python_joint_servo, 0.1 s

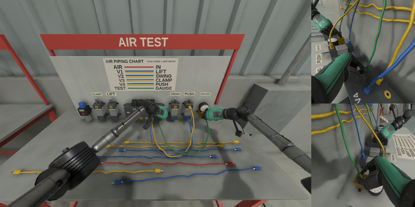R joints 47 46 -37 60 106 -51 -127, 656 -339 936, 77 0 -64, 0 100 -1, 4, tips 18 33 124, 16 60 126, 6 45 63, -10 43 56, -22 42 51. L joints 57 6 -50 61 42 -52 -74, 666 -25 933, 71 17 -68, 2 96 27, 0, tips 21 -37 124, 16 -59 125, 6 -45 62, -10 -43 56, -22 -42 51. Torso joints 318. Base. Head 0 30. Camera 112 -1 1395, 84 0 -54, 0 -100 0
right.servo_j([0.821, 0.806, -0.646, 1.054, 1.858, -0.890, -2.224])
right.gripper.move(0.004)
right.move_thumb(0.018, 0.033, 0.124)
right.move_index(0.016, 0.060, 0.126)
right.move_middle(0.006, 0.045, 0.063)
right.move_ring(-0.010, 0.043, 0.056)
right.move_little(-0.022, 0.042, 0.051)
left.servo_j([0.998, 0.099, -0.872, 1.057, 0.729, -0.916, -1.293])
left.gripper.move(0.000)
left.move_thumb(0.021, -0.037, 0.124)
left.move_index(0.016, -0.059, 0.125)
left.move_middle(0.006, -0.045, 0.062)
left.move_ring(-0.010, -0.043, 0.056)
left.move_little(-0.022, -0.042, 0.051)
torso.move(0.318)
base.move(0.000, 0.000, 0.000)
head.move(-0.002, 0.520)

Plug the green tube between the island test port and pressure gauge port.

right.servo_j([0.828, 0.789, -0.645, 1.024, 1.860, -0.894, -2.246])
right.gripper.move(0.006)
right.move_thumb(0.019, 0.033, 0.123)
right.move_index(0.016, 0.062, 0.125)
right.move_little(-0.021, 0.041, 0.052)
left.servo_j([1.015, 0.082, -0.866, 0.997, 0.738, -0.886, -1.323])
left.move_thumb(0.019, -0.065, 0.111)
left.move_index(0.022, -0.029, 0.110)
left.move_middle(0.006, -0.044, 0.063)
left.move_ring(-0.010, -0.043, 0.055)
left.move_little(-0.021, -0.041, 0.052)
base.move(0.000, 0.000, -0.001)
head.move(0.001, 0.518)
